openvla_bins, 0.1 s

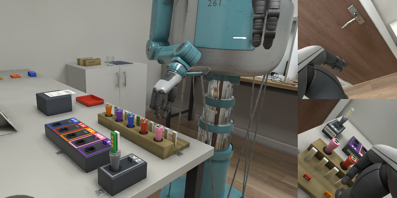R 40 51 697, -13 97 20, -70 6 -71, 3, tips 15 33 124, 16 60 125, 6 43 74. L 207 -112 422, -4 96 28, 39 -24 89, 96, tips 15 12 123, 21 -106 124, 4 -106 125. Base. Camera 313, 4 -96 -28

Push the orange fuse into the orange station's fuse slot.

128 135 130 128 128 128 10 128 128 128 128 128 128 128 128 128 128 128 128 128 128 128 255 128 128 128 128 128 128 128 128 128 128 128 128
